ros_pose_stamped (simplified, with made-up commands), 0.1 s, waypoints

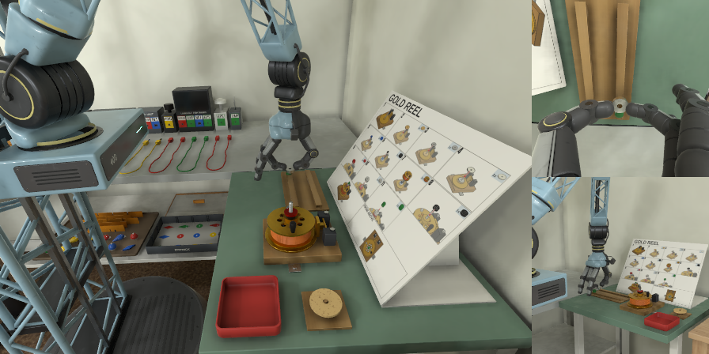R 591 83 48, 0 0 -100, -99 12 0, 17, tips 0 -22 158, 30 94 176, 0 18 160, -30 95 176. Camera 444 -643 420, 9 88 -47, 99 -12 -4
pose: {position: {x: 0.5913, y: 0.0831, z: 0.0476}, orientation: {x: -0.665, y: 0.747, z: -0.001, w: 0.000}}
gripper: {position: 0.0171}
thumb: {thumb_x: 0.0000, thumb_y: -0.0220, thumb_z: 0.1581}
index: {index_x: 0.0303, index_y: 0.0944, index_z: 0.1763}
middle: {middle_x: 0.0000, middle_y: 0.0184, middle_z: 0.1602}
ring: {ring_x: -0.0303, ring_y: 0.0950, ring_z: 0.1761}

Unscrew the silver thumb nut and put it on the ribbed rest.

pose: {position: {x: 0.5919, y: 0.0839, z: 0.0449}, orientation: {x: -0.664, y: 0.748, z: -0.001, w: 0.004}}
gripper: {position: 0.0026}
thumb: {thumb_x: 0.0000, thumb_y: -0.0169, thumb_z: 0.1551}
index: {index_x: 0.0303, index_y: 0.0945, index_z: 0.1762}
middle: {middle_x: 0.0000, middle_y: 0.0104, middle_z: 0.1562}
ring: {ring_x: -0.0303, ring_y: 0.0954, ring_z: 0.1759}
